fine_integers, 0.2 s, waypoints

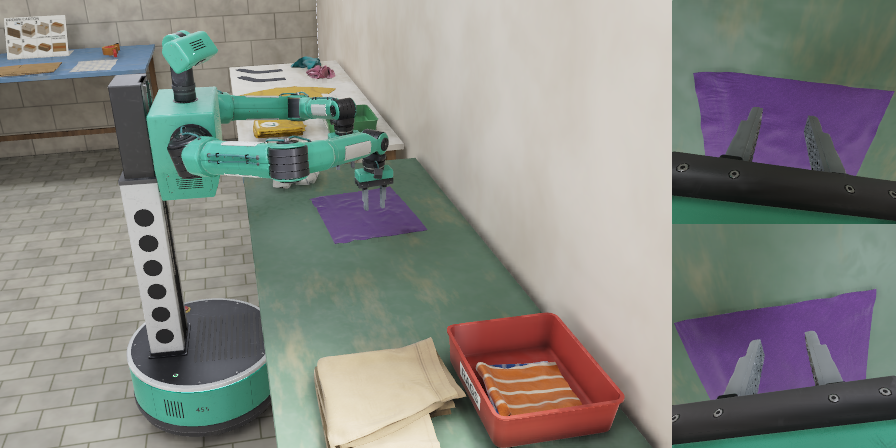R 622 -280 112, 1 0 -100, -99 -14 -1, 43. L 580 62 117, 1 0 -100, 100 9 1, 44. Base. Camera 287 -2092 968, 10 89 -45, 99 -13 -3
62212,-28018,11181,-23740,20515,-138,4279,57952,6151,11738,21172,23081,99,4374,0,0,0

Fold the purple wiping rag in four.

64049,-27687,11253,-23737,20656,-163,4279,59496,6563,11836,20755,23640,109,4374,1,10,3
